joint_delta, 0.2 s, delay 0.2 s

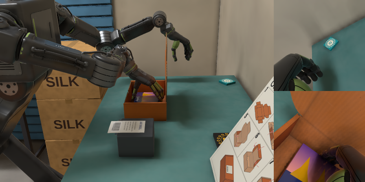R joints 67 -11 -96 81 30 -89 96, 425 169 820, 0 -1 -100, 100 0 0, 96, tips 14 -11 123, 21 106 124, 4 106 125, -13 105 121, -28 102 104. L joints 40 45 -16 82 37 -77 20, 585 442 914, 1 -1 -100, -97 -26 0, 47, tips 15 -16 124, 21 -78 126, 4 -77 126, -12 -78 121, -28 -80 109. Torso joints 413. Base. Camera 511 -916 1297, -11 92 -38, 99 10 -5

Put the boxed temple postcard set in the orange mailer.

R437501522473432510470491t500528504i500485504m500492501r501493502l500500500 L500500500499500500500500t500500500i500501500l500500500 B500500500
